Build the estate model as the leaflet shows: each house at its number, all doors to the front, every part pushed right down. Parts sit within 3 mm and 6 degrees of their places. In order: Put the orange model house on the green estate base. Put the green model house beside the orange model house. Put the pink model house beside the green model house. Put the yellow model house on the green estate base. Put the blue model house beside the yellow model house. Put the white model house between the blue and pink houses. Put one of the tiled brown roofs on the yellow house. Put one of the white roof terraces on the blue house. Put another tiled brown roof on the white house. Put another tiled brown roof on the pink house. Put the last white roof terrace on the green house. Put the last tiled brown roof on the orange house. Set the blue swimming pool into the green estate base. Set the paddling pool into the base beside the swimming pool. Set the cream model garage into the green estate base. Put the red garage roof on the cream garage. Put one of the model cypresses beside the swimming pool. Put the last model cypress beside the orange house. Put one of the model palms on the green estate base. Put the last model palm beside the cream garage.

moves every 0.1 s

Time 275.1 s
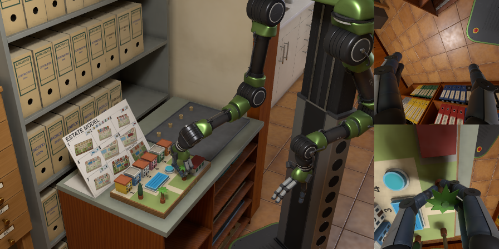C531 R497809661508600501586494450000t500495645i512515647m488507646e574730702 L602789595462590478579543544126t500575645i512426647m488426647e684714637

Rt500500499i500498499m500502500
Rt500490501i500504500m500510501
Rt500483501i500512500m500519501
Rt500477501i500514500m500520501
Rm500519501
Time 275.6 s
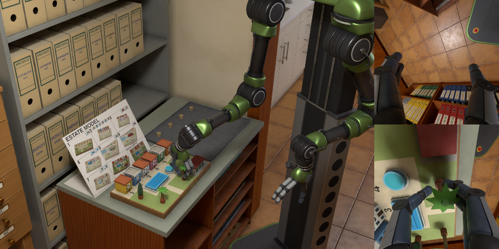C531 R497809661508600501586493450025t500480646i512523647m488521646e573730702 L602789595462590478579543544126t500575645i512426647m488426647e684714637

Rm500509500
hold
R501500501
R503498500500500502500t500492500i500507500m500506500
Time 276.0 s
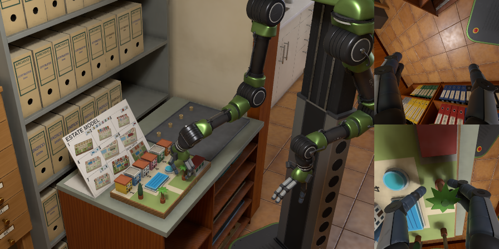C531 R497809661508600501586494450042t500470646i512529647m488530647e573730702 L602789595462590478579543544126t500575645i512426647m488426647e684714637

R506495499499500507500t500489500i500510500m500510500
R508491499499500508500
R507486500499500506500m500505500
R503480500
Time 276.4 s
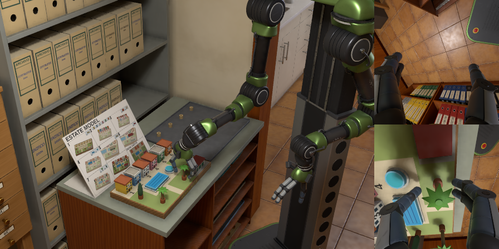C531 R499806661501600500587499450061t500460646i512538647m488539647e578730705 L602789595462590478579543544126t500575645i512426647m488426647e684714637

R501475500
R500475500
R501479501
R507475505
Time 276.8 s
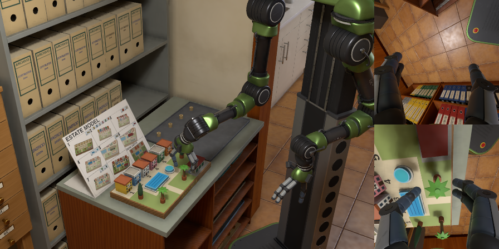C531 R499798661500600500587500450062t500460646i512539647m488539647e579730707 L602789595462590478579543544126t500575645i512426647m488426647e684714637

R517463510
R530450518
R541442525
R548444529
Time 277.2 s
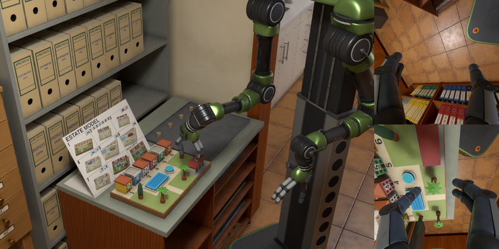C531 R507784665500600500587500450062t500460646i512539647m488539647e587730713 L602789594462590478579543544126t500575645i512426647m488426647e684714637

R550453530
R543467526
R531482519
R517493511
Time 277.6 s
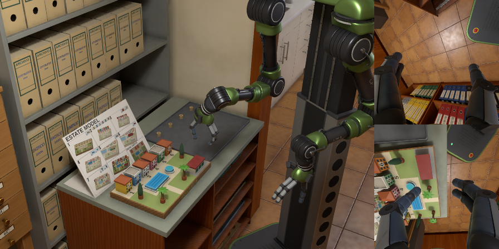C531 R521771675500600500587500450062t500460646i512539647m488539647e598728724 L602789595462590478579543544126t500575645i512426647m488426647e684714637

hold
R502500501
hold
hold
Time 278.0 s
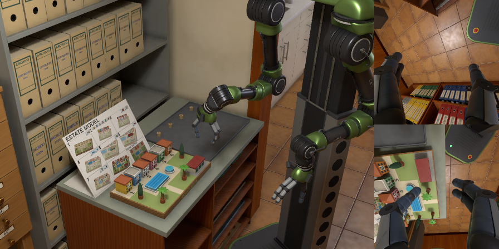C531 R523770676500600500587500450062t500460646i512539647m488539647e600727726 L602789595462590478579543544126t500575645i512426647m488426647e684714637

hold
hold
hold
hold
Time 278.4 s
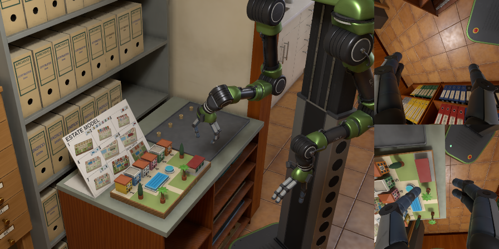C531 R523770676500600500587500450062t500460646i512539647m488539647e600727726 L602789595462590478579543544126t500575645i512426647m488426647e684714637

hold
hold
hold
hold
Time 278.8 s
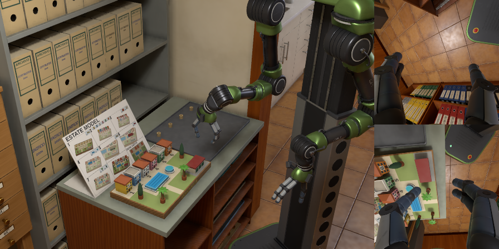C531 R523770676501600500587500450062t500460646i512539647m488539647e600727726 L602789595462590478579543544126t500575645i512426647m488426647e684714637

done
